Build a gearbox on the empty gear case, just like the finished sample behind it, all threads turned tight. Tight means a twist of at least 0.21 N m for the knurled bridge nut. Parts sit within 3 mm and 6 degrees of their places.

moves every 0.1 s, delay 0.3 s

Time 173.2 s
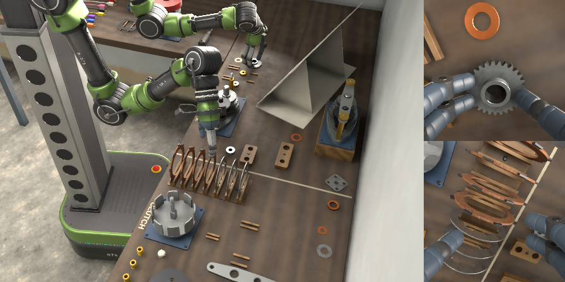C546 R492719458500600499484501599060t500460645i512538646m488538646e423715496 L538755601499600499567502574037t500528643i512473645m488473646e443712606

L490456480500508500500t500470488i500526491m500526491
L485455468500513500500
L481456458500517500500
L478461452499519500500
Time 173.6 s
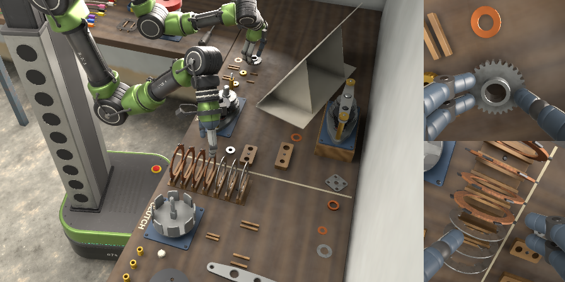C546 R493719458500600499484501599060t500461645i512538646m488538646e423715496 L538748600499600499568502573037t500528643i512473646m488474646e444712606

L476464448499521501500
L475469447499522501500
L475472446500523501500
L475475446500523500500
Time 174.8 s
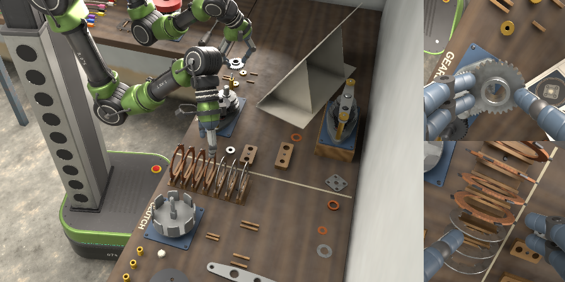C546 R493719458500600499484501599060t500460645i512538646m488538646e423715496 L514719549497600500600503508037t500528643i512473646m488474646e441710590

L490516483499507500500
L495513493
hold
hold
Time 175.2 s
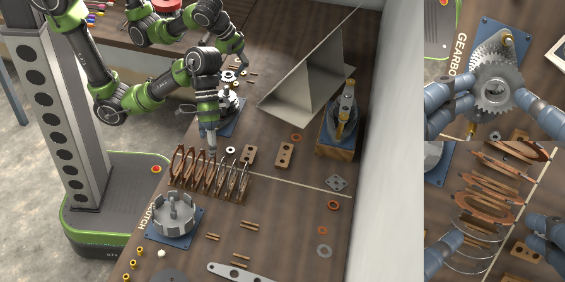C546 R493719458500600499484501599060t500460645i512538646m488538646e423715496 L508722536497600501599503489037t500528643i512473646m488474646e439711588

hold
L499499501
hold
hold
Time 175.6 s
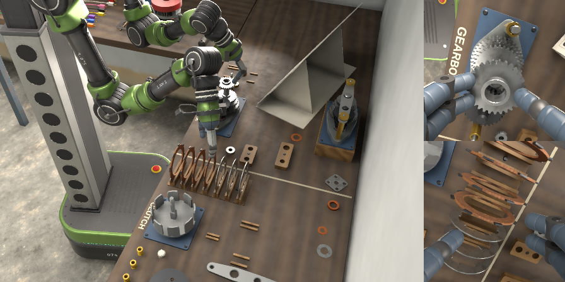C546 R493719458500600499484501599060t500461645i512538646m488538646e423715496 L508725534497600500599503488037t500528643i512473646m488474646e438711589

hold
hold
hold
L499499502
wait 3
L499501501501500501500
L500504500
L500506500
L499506500
L499506501
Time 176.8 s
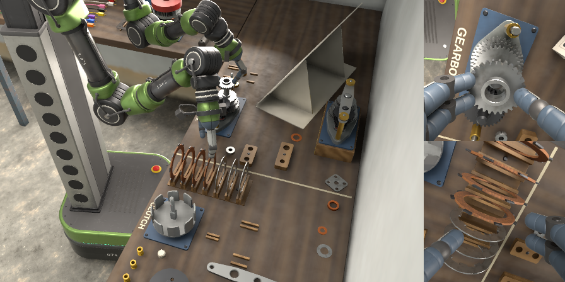C546 R493719458500600499484501599060t500461645i512538646m488538646e423715496 L508725535497600501599503488037t500528643i512473646m488474646e438711589

L499506501
L499509502
L499513501
L499515501
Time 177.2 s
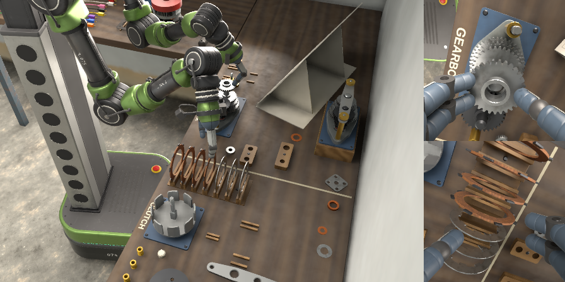C546 R493719458500600499484501599060t500460645i512538646m488538646e423715496 L508727534496600501599504488037t500528643i512473646m488474646e437711589

L499515501
L499511501
L499507501
hold
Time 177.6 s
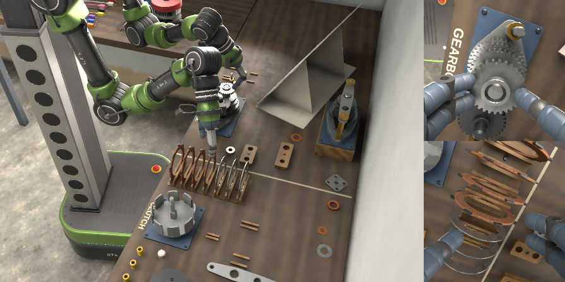C546 R493719458500600499484501599060t500460645i512538646m488538646e423715496 L508732535496600501599504488037t500528643i512473646m488474646e436712591

hold
hold
R503497503500498500500t500504500i500496500m500496500 Lt500471488
R507496505500496500500t500505500i500495500m500495500 L499499501t500479493i500518494m500518494
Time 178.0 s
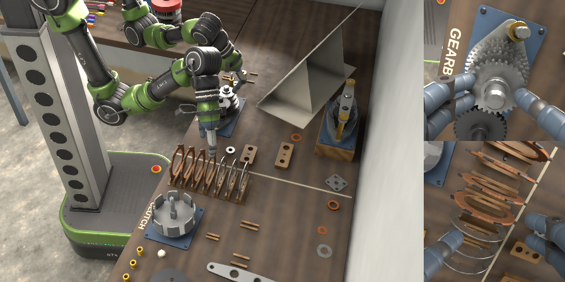C546 R493719458500600499484501599060t500460645i512538646m488538646e423715496 L508735535496600501599504488037t500528643i512473646m488474646e435712591

R513497509500493500500t500505500i500495500 Lt500496500i500503499m500502499
R520499513500489499500t500505500i500495500m500495500 Lt500508502i500492500m500491500
R528502518500485499500i500498500m500498500 Lt500511502i500490500m500489500
R535505523500481500500t500514497i500490499m500490499 L499498501t500512502i500489500m500489500
R540508526500479500500t500504499i500497500m500497500 L499494501t500509501i500495500m500495500
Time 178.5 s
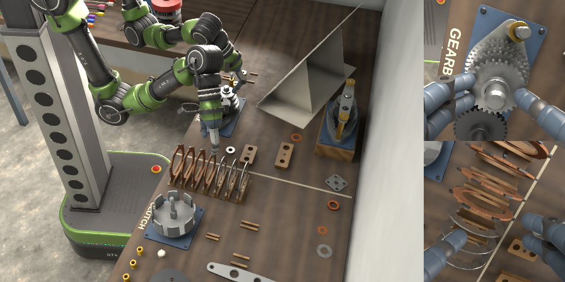C546 R495719459500600500480500598052t500465646i512534646m488534646e425714496 L508735535496600501599504488037t500528643i512473646m488474646e435712591

R544510528500478500500t500498500i500500501m500500501 L499488501t500502500
R546511529500477499500i500503501m500503501 L499479501500499500500t500499500
R547512530501477499500t500496501i500502500 L500474502
R548513531501477499500 L505475508500496499500t500498500
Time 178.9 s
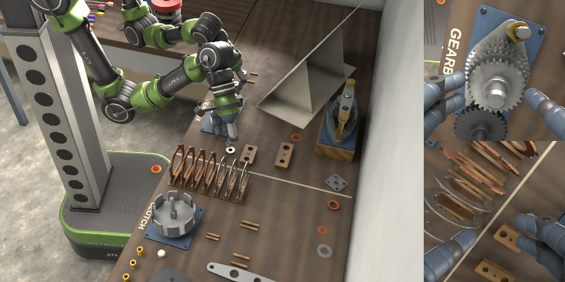C546 R508721467499600499458500591037t500474644i512528646m488528646e431713497 L508734535496600501599504488059t500540646i512463646m488463646e436712591

R550514531501477500500 L510480517500492499500
R552515532500477499500 L517485529500487500500
R553516533500477499500 L523487537500484500500
R553518534500477499500 L528489545500480500500
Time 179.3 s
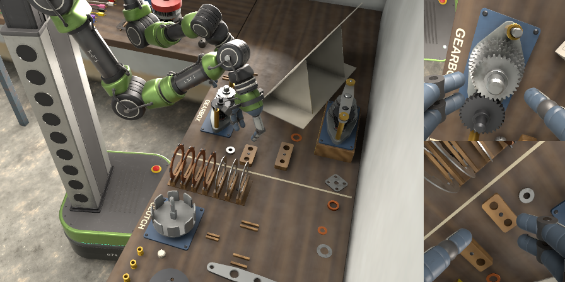C546 R522725475499600500438500578044t500468645i512530647m488530647e437711498 L508727535497600501599503490058t500538646i512463646m488463646e438711589

R553519533500478499500 L531490549500478499500
R552521533501478499500 L532491551500477499500
R549521531501480499500 L533492552500477499500
R542521527501483499500 L533492552501477499500
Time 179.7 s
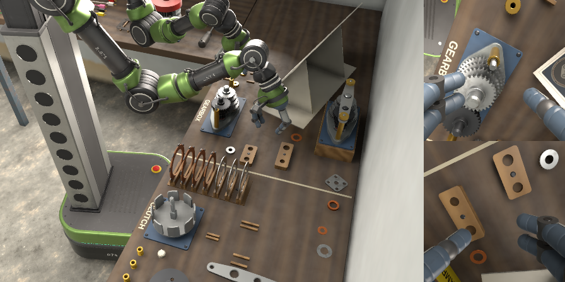C546 R543731487499600500417499556045t500468645i512530647m488530647e449705501 L517722548497600500599503510057t500538646i512463646m488463646e443710591

R535520521500486499500 L534493552501477498500
R524517514500490499500 L534494553501477498500
R514514509500494499500 L534495553501477498500
R506508505 L534496553501477499500
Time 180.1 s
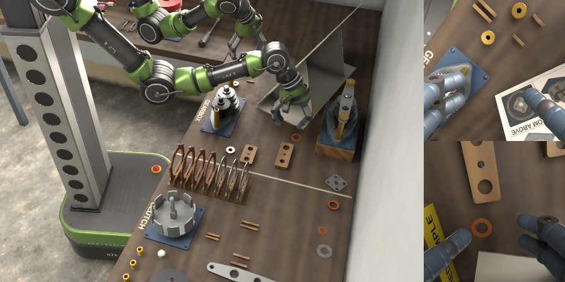C546 R559739497499600500407499536045t500468645i512530647m488530647e459698503 L529719565498600499593503537057t500538646i512463646m488463646e449708594

L533497552501478499500
L529499547501481499500
L525501540501484499500
L518502529501488499500
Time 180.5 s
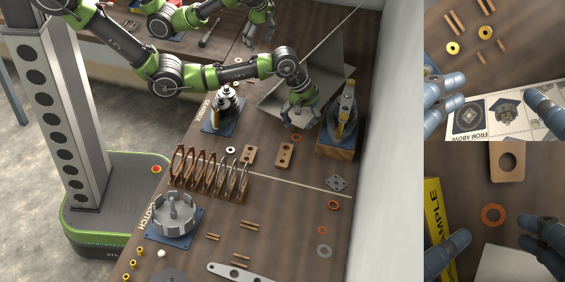C546 R564743500499600500404499530045t500468645i512530647m488530647e462696504 L540718581499600499582501557057t500538646i512463646m488463646e456706597

L511504519500492499500
L505503510
hold
hold
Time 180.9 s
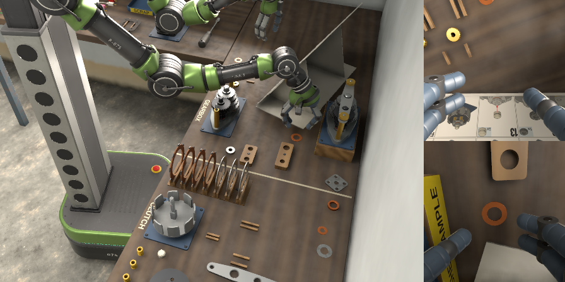C546 R565743500500600500404500529045t500468645i512530647m488530647e462696504 L549718595500600500569500573057t500538646i512463646m488463646e463703600

hold
hold
hold
hold
L499499499
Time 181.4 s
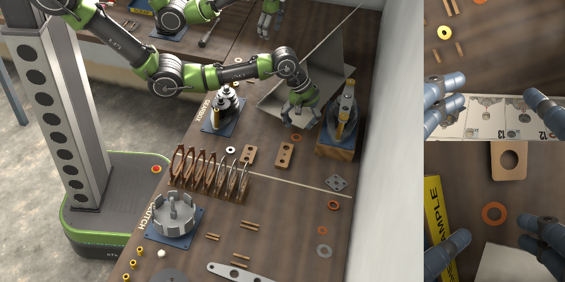C546 R565743500500600500404500530045t500468645i512530647m488530647e462696504 L551719597500600500566500575057t500538646i512463646m488463646e463702601

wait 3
R499505500
R499512500
R499522500500499501500
R499528499
R499528499
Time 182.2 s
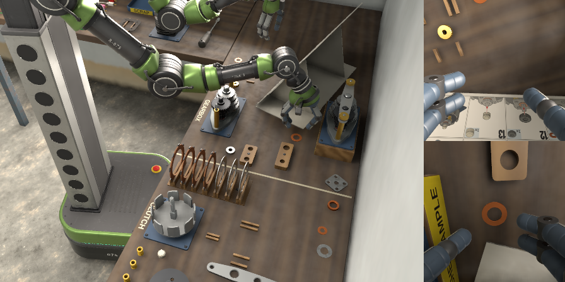C546 R565744500500600500404500530045t500468645i512530647m488530647e462696504 L551719597500600500566500575057t500538646i512463646m488463646e463702601

R498522500
R498513500
hold
hold
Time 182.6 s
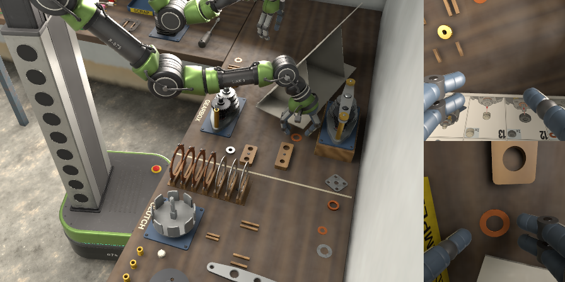C546 R565753500499600500404499529045t500468645i512530647m488530647e462696504 L551719597500600500566500575057t500538646i512463646m488463646e463702601

hold
R499500500t500505500i500495500m500495500
hold
Ri500495500m500495500
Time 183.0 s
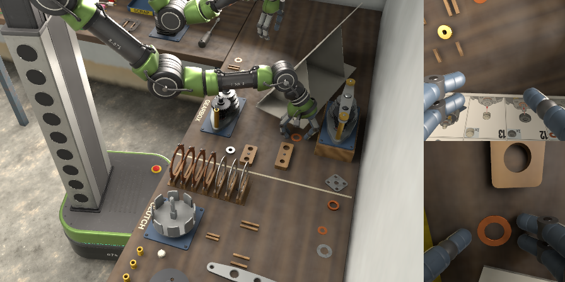C546 R565755500499600500404499529045t500468645i512530647m488530647e462696504 L551719597500600500566500575057t500538646i512463646m488463646e463702601

Rt500505500i500495500m500495500
Rt500505500i500495500m500495500
Rt500505500i500495500m500495500
Rt500505500i500495500m500495500
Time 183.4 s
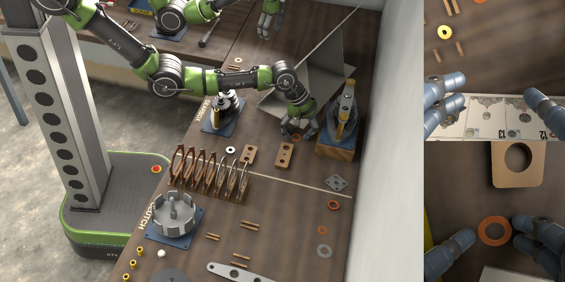C546 R565755500499600500404499529036t500472645i512525647m488526647e462696504 L551719597500600500566500575057t500538646i512463646m488463646e463702601

Rt500505500i500495500m500495500
Rt500505500i500495500m500495500
Rt500505500i500495500m500495500
Rt500505500i500495500m500494500
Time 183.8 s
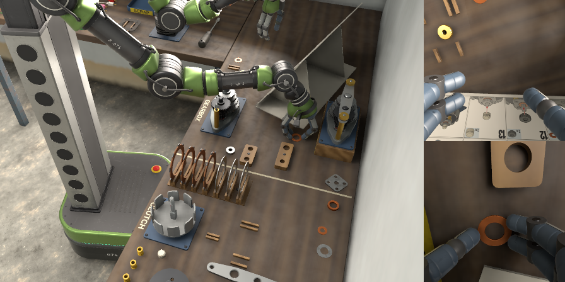C546 R565755500499600500404499529023t500478645i512519647m488519647e462696504 L551719597500600500566500575057t500538646i512463646m488463646e463702601

Rt500505500i500495500m500499500
Rt500502499i500498499m500497499
Rt500505498i500496498m500495498
Rt500508497i500493497m500492497
Rt500509497
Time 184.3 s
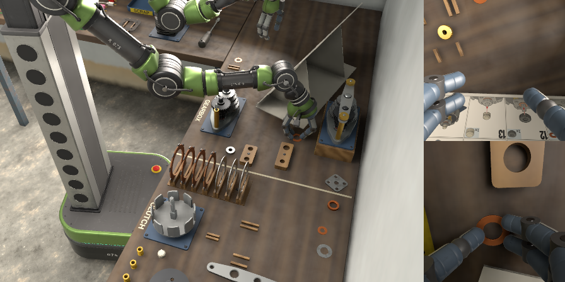C546 R565755500499600500404499529017t500482646i512516648m488516648e462696504 L551719597500600500566500575057t500538646i512463646m488463646e463702601

R499497500
R499492500
R499481500
R499469500
R498457501
R497446501
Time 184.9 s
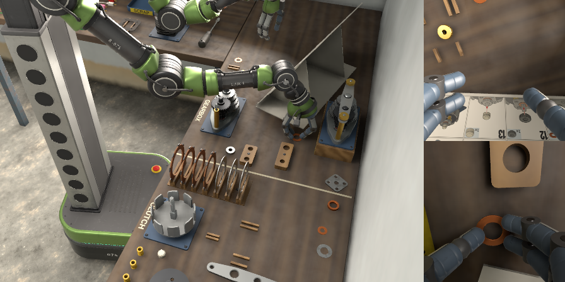C546 R565753500499600500404499529017t500482645i512516647m488516647e462696504 L551719597500600500566500575057t500538646i512463646m488463646e463702601

R493438504 L499500500
R487435507
R478438513500499500500
R468444518
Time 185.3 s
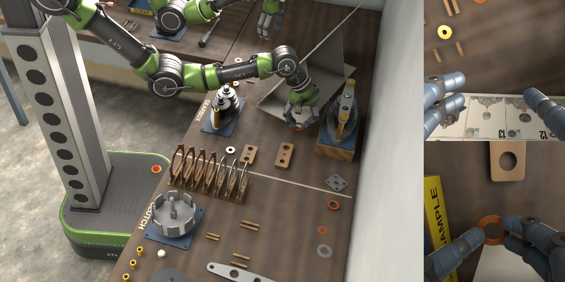C546 R564737500499600500404499529017t500482645i512516647m488516647e462696504 L551719597500600500566500575057t500538646i512463646m488463646e463702601

R458454524500498501500
R450465529500497501500
R444479533500497501500
R440490535501496501500
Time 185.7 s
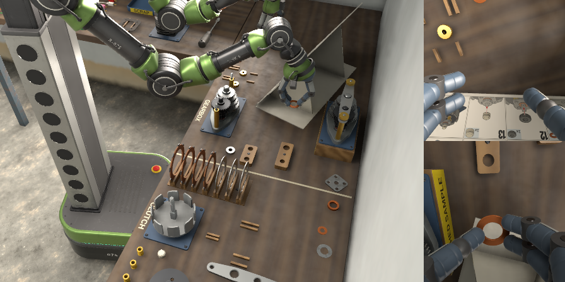C546 R555718506500600500404500528017t500482645i512516647m488516647e460698506 L551720597500600500566500575057t500538646i512463646m488463646e463702601

R439501535501496501500
R439509535500495501500
R441516535500494501500
R443520534500494500500
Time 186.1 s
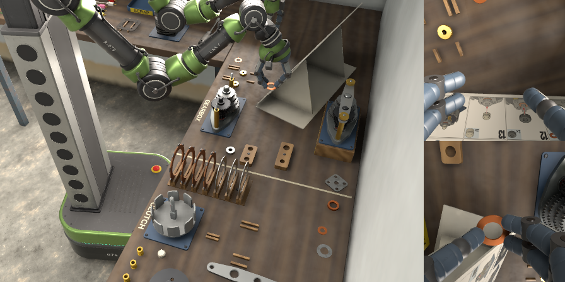C546 R536712517500600500403500524017t500482645i512516647m488516647e448705510 L551720597500600500566500575057t500538646i512463646m488463646e463702601

R448523530500494500500
R456523525500495501500
R466521519500496501500
R477517512501497501500
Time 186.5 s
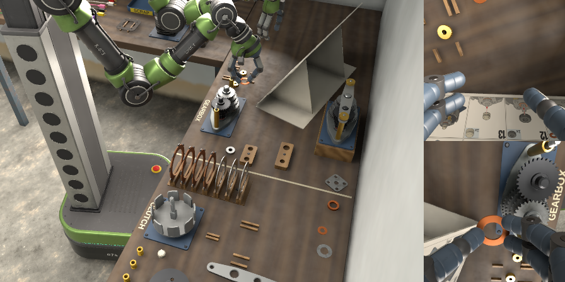C546 R517718529500600500401500517017t500482645i512516647m488516647e432712512 L551720597500600500566500575057t500538646i512463646m488463646e463702601

R486513507501498500500
hold
hold
hold
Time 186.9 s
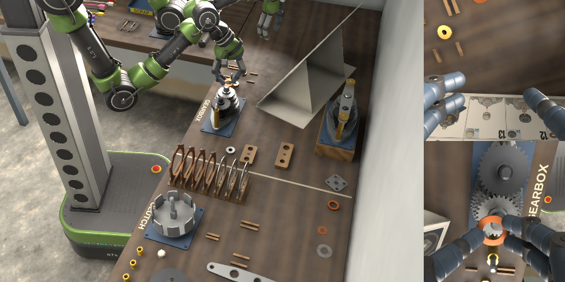C546 R509724534499600500401499513017t500482645i512516647m488516647e424714511 L551720597500600500566500575057t500538646i512463646m488463646e463702601

hold
R499502500499500501500
R499505500
R499507500499500501500
R499507500
R499507500
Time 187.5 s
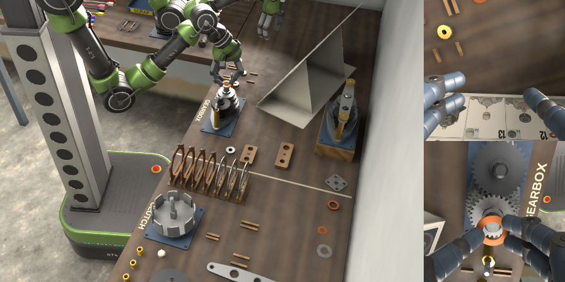C546 R508726535499600500401499513017t500482645i512516647m488516647e422715510 L551720597500600500566500575057t500538646i512463646m488463646e463702601

R499507500
R499508500
R499509500
R499507500
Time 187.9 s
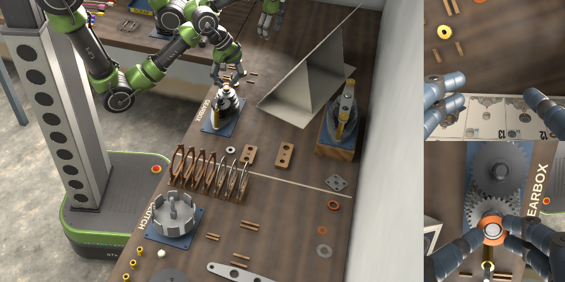C546 R508728535498600499401498513017t500482645i512516647m488516647e421715510 L551720597500600500566500575057t500538646i512463646m488463646e463702601

R499505500
hold
hold
hold
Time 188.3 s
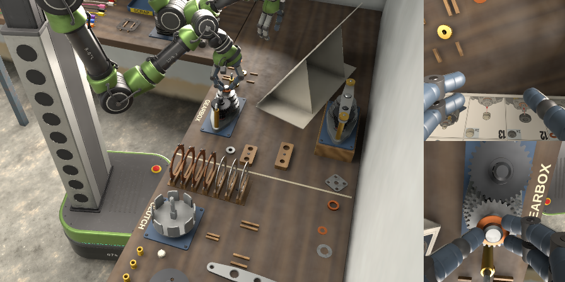C546 R508731535498600499401498513017t500482645i512515647m488516647e420715509 L551720597500600500566500575057t500538646i512463646m488463646e463702601

R498500500500499500500t500508497 L495502501t500496500i500504500m500504500
Rt500503498i500499498m500498498 L490505503500501500500t500495500i500505500m500505500
Rt500493499i500509499m500508499 L482511507500502500500t500495500i500505500
R499498500t500487500i500516500m500515500 L475516510500503500500t500495500i500505500m500505500
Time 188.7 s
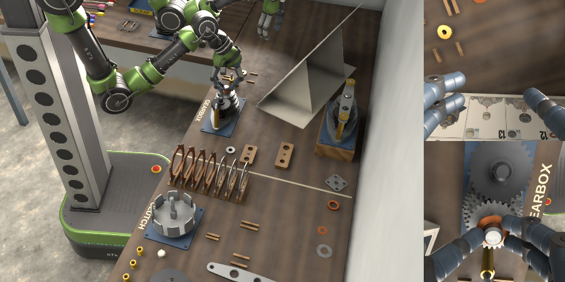C546 R508732535498600499401498513017t500482645i512515647m488516647e420715509 L551720597500600500566500575057t500538646i512463646m488463646e463702601

R499493500t500485501i500516501m500516501 L466523513500503500500t500496500i500505500m500505500
R499487500t500491500m500510500 L459529516500504501500t500491498i500506499m500506499
R498483497500501500500t500496500 L456533517500504501500t500498500i500502500m500502500
R497480492500503500500 L456535517500504501500
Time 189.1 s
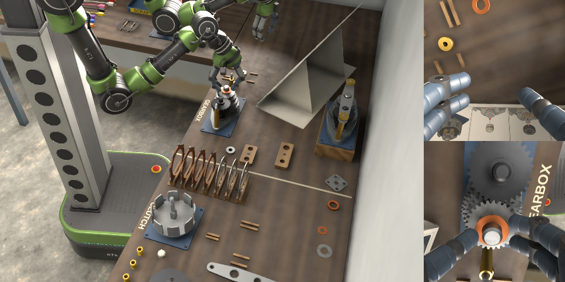C546 R508731535498600499401498512040t500471645i512528647m488528647e420715509 L543725600500600500568500573044t500531646i512470646m488470646e455707603

R495482481500507500500 L461533515500504500500
R492486471500512500500 L468529512500503500500
R489489460500517500500 L478523508500502500500
R487491452499520499500 L486517505
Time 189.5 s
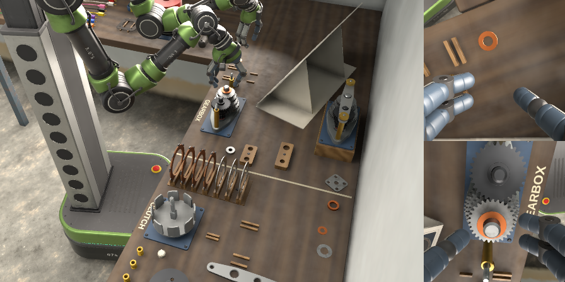C546 R507725532498600500401498515048t500467645i512532647m488532646e422715510 L529736606500600499572501570039t500528646i512472646m488472646e438714608

R486492448499522499500 L493510502
R486492447499523500500
R486493448500524500500 L498501500
R486493449500524500500
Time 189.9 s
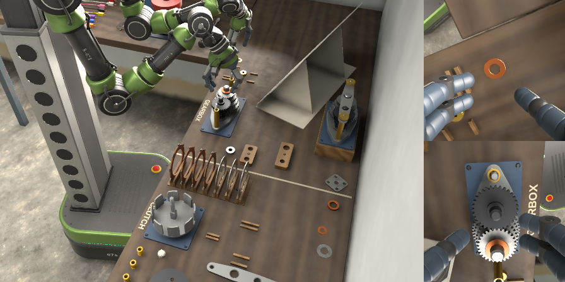C546 R503722518499600500407499536048t500467645i512532647m488532646e419716507 L524743608500600499573501569039t500529646i512472646m488472646e430716609

R486495449499524500500
R486495450499523500500
R487495451499523500500
R487495452499523500500
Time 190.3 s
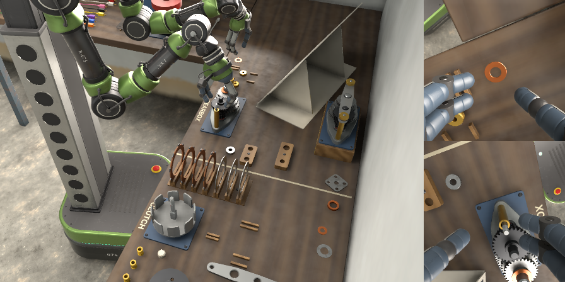C546 R499720500499600501420499560048t500467645i512532647m488532646e417716504 L523744608499600499573501569039t500529646i512472646m488472646e430716609

R487496452499524500500
R487496452499524500500
R487497452499524499500
R486497452499523500500
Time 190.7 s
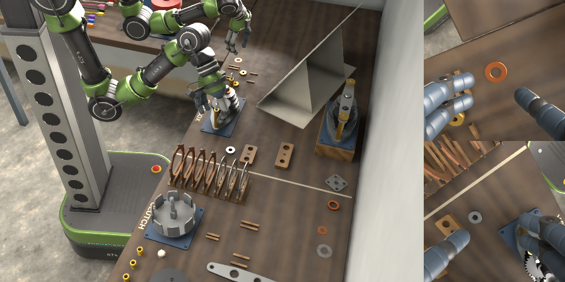C546 R494719484499600501439499580048t500467645i512532647m488532646e416716501 L523744608499600499573501569039t500529646i512472646m488472646e430716609

R486498451499523500500
R487498451499523500500
R487499452499523500500
R487499454499522500500
